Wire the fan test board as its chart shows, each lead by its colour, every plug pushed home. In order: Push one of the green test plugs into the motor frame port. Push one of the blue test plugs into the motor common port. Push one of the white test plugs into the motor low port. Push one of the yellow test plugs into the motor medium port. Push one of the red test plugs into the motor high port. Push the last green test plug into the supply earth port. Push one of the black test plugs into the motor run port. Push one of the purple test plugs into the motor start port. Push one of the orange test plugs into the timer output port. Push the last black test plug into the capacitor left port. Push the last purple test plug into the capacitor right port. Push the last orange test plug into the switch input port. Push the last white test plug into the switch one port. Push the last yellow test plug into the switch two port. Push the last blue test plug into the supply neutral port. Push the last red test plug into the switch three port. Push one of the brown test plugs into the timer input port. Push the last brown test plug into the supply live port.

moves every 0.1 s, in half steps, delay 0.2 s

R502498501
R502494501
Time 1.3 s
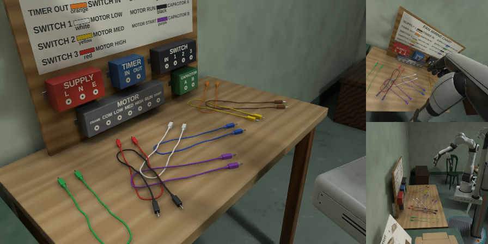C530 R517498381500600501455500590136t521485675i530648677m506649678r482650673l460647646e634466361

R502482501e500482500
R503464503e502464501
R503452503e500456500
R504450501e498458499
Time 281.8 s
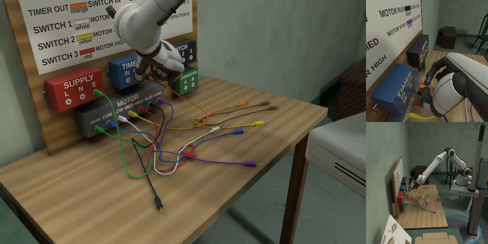C530 R469586468460582540571500571000t526554654i530580657m509564588r486561579l469560572e554475393

Rt501510495i499488492m500500498r499501498l500500499
Rt501507497i497491494m500500499
Rr500500499
Ri500492495m500500501l501500501
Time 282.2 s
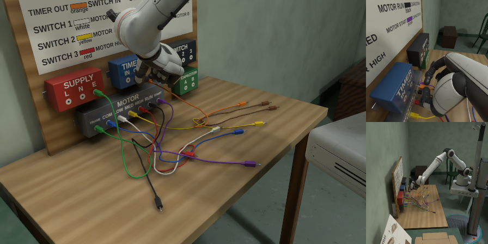C530 R469587468459582540571500571000t525553655i529580656m509564587r485562578l468560571e554475393

hold
hold
hold
hold
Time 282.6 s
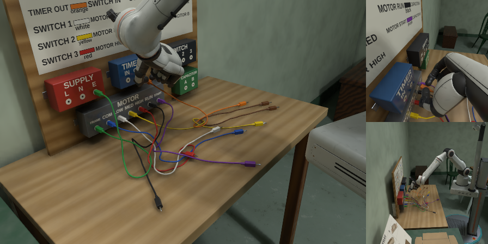C530 R469587468459582540571500571000t526552655i526579655m509564588r486561578l468560571e554475393

hold
Rt501510495i501494497m500500501r500500501l501499501
R502496501500502500500
R499496502500506500500
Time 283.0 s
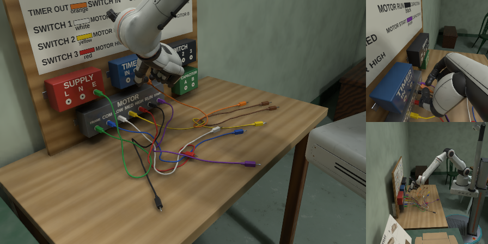C530 R469587468459582540571500571000t526552656i526579655m509564588r486561578l468560571e554475393

R497494503500508500500
R497494503500506500500
R497494503500504500500
R496496507
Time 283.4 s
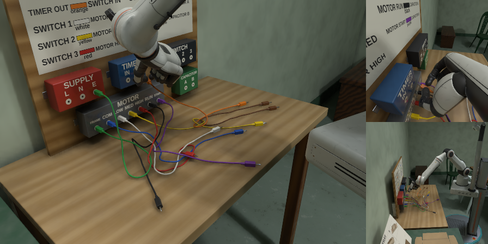C530 R469587469461582542574500568000t526552655i526579655m509564589r486561580l469559572e553477394

R494498506
R494498506
R498498506
R501500503
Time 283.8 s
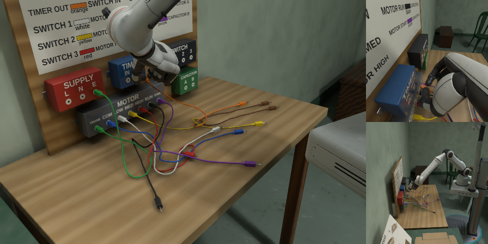C530 R467586470462582542574500567000t526552655i526579655m509564589r486561580l469559572e552478394

R504500501
R504500501
R504500501
R502500501
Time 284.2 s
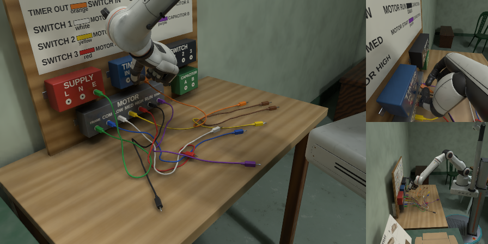C530 R467587471462582542574500567000t526552655i526579655m509564589r486561580l469559572e551479395

R500498500
R498494499
R498492499
Rt500512493i501492497
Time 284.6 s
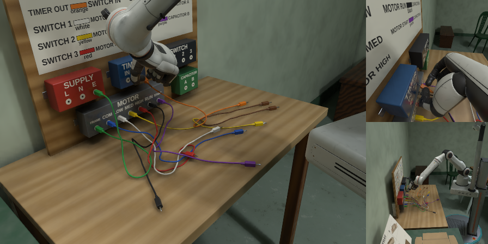C530 R466587471462582542574500567000t526552655i526579655m509564589r486561580l469559572e551479395

Rt501514492i502490496
Rt501516490i502488494
Rt502518489i503486492
Rt502520488i503484491
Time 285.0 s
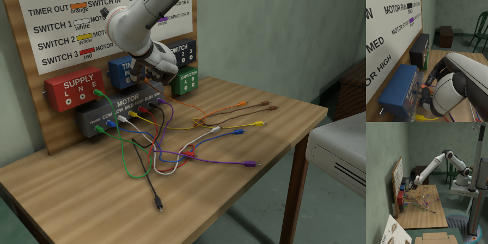C530 R466587471462582542575500567000t526553655i526580656m509564589r486561580l469559572e551479395

R499498502t502521488i503483491
R499498504t502521487
R496496505
hold
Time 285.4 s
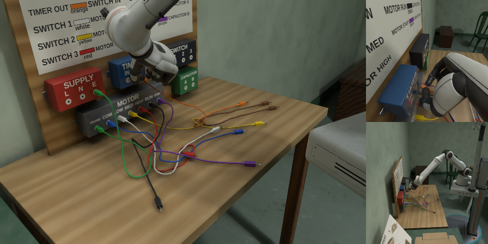C530 R466587471462582542575500567000t526553655i526580655m509564589r486561580l469559572e551479395

R496496505
hold
hold
R503496499
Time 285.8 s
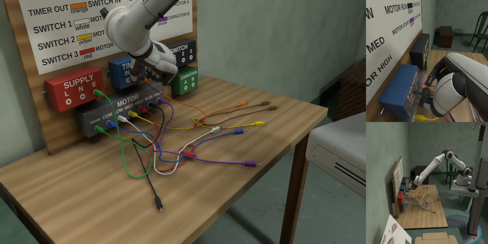C530 R466587471462582542575500566000t525553655i526580655m509564589r486561580l469559572e551479395

R508496494499500502500
R515498488
R518498485500500500500t502518489i502487493m500500499r500501499l500500499
R512496489t502513492i502491496m500500498r500501498l500501499
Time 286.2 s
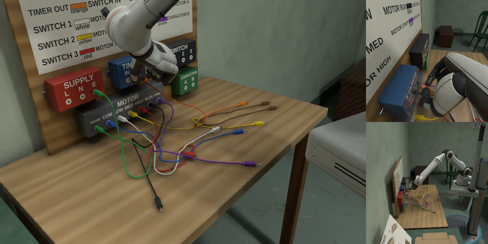C530 R467587470461582542575501566000t525553655i526580656m509564589r486561580l469559572e552478394

R506496496t501510494i501494498
Rm501500500
Rm500500501r499500500
Rt502509495i501493496l501499501
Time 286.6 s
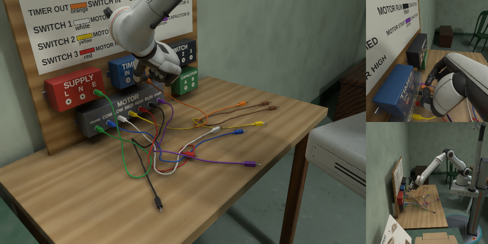C530 R468586469461582542575501567000t524553654i526581657m509564587r486562578l468560571e553477394

hold
hold
R505498498
hold
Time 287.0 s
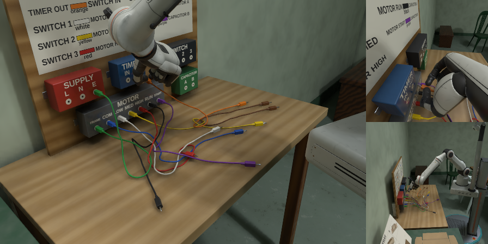C530 R468586469462582542575501567000t524553654i526581657m509564588r485562579l468559572e553477394

R503498499
hold
hold
R499492502494494494500
R495488502486488485500
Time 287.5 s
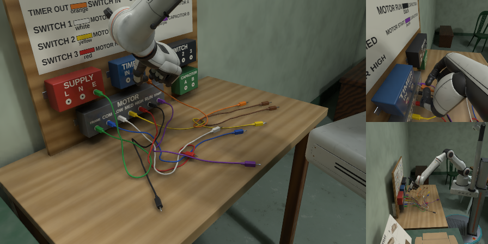C530 R469587469462582542575501567000t524553654i526581657m509564588r485562579l468559572e553477394

R492486504483486481500t503510495i502491495m500500501
R492488506484486484500t502509495i501492496
R494492506491492490500
R494496506
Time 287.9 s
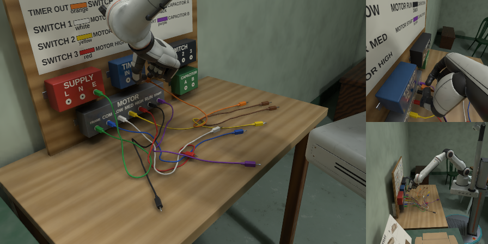C530 R467585469468589532569499572000t524553654i526581657m509564589r485562579l468559572e553477396

R494498506
R496496507
R501498504
R503500503
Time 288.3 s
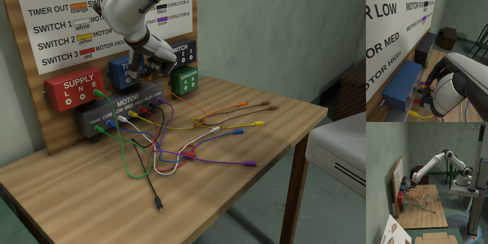C530 R465585470470591528567499574000t524553654i526581657m509564589r485562579l468559572e552479397

R503502503
R503504503
hold
R500498500t503511494i502490494
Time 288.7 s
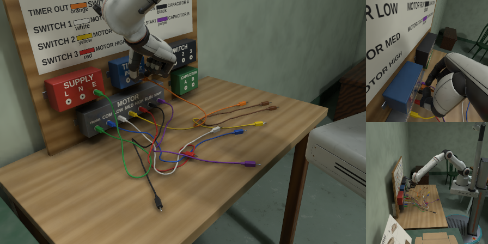C530 R465586471470591528567499574000t524553654i526581657m509564589r485562579l468559572e552479397

R497494501t503510495i502491495
R496492501t503512494i502489494
Rt503514493i502487493
Rt503516491i503485491
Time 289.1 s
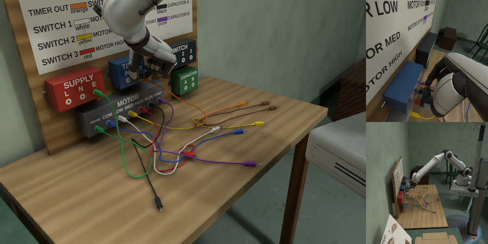C530 R465586471470591529567499574000t524554654i526581657m509564589r485562579l468559572e551479397

Rt504518490i504483490
Rt504520489i504481489
hold
Ri501481488
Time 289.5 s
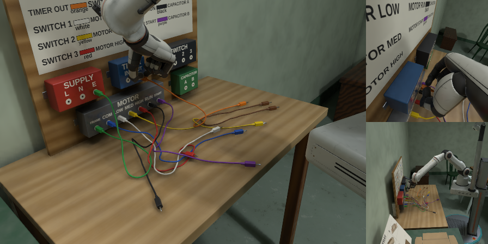C530 R465585472470591529567499574000t525554654i529581657m509565589r485562579l468559572e551479397

Rt503515492i502485491m500500499
Rt502511494i502489493m500500498r500501499l500501499
Rt502508495i502491495
Rm500499500l501500500
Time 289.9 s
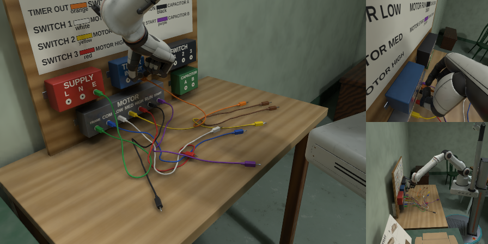C530 R464585472470591529567499574000t524554654i526581657m509565588r485562579l468559572e551480397

Rm500500501r500499500
R502498501
R499498502
R497496503
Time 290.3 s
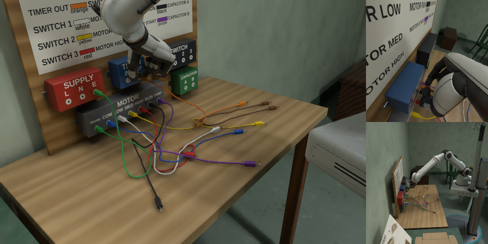C530 R464585472470591529567499574000t525553654i526581657m509564588r485562578l468560571e551480397

R495496502t502510495i502490494r500500501l501500501
Rt502513494i502488493m500500501
Rt503515493i503486492
Rt503517492i503484491
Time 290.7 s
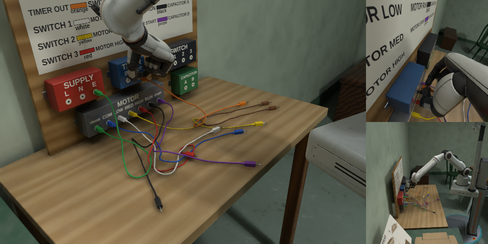C530 R464585472470591529567499574000t525553654i526581656m509564588r486561579l469560572e551480398

Rt503518490i503482489
Rt503519489i503481488
hold
hold
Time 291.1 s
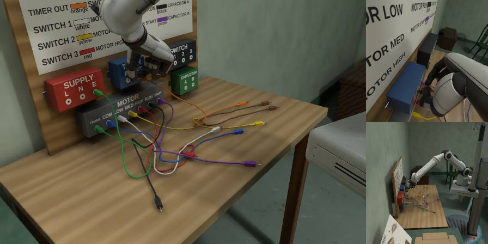C530 R464585472470591529567499574000t525554654i530581656m509564589r486561580l469560572e551480398

R500498500
hold
hold
hold
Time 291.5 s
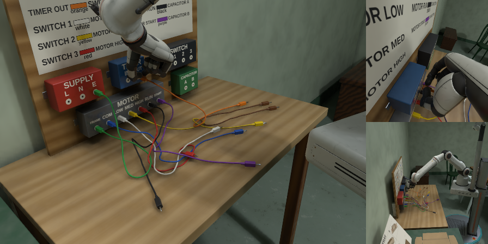C530 R464585472470591529567499574000t524554655i527581656m509564589r486561580l469560572e551480398

hold
hold
hold
R503498497t504517491i502484491
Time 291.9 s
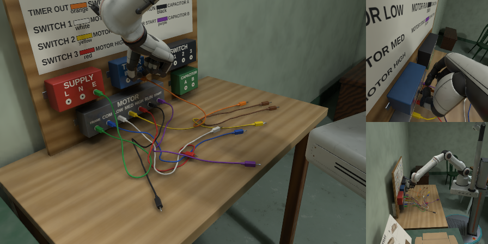C530 R464585472470591529567499574000t524554655i527581656m509564589r486561580l469560572e551480398

R504498495t502507497i501493497
Rt500499500i500501500
hold
R507500498501502503500t499497500i500502500
